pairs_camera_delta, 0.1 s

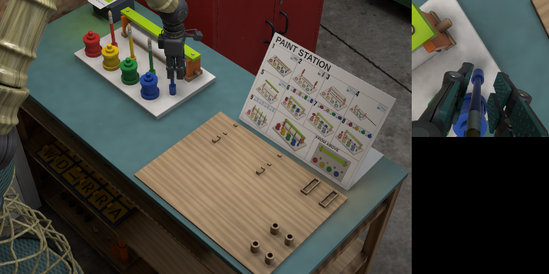R -94 -213 1938, 0 67 74, -9 74 -67, 30. Base. Camera 1407, 0 -68 -73

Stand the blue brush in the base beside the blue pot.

position x=+0 y=-9 z=-9 | base forward=+0 left=+0 turn_left=+0.0
